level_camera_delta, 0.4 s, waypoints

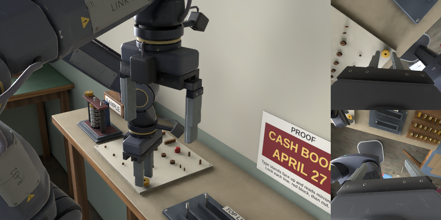R -9 268 555, 0 100 0, 78 0 -62, 110. L -50 543 821, 0 100 0, -44 0 -90, 34. Camera 567, 0 41 91, 100 0 0

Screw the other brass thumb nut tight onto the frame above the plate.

R500500500500500500500 L500507501500500501500
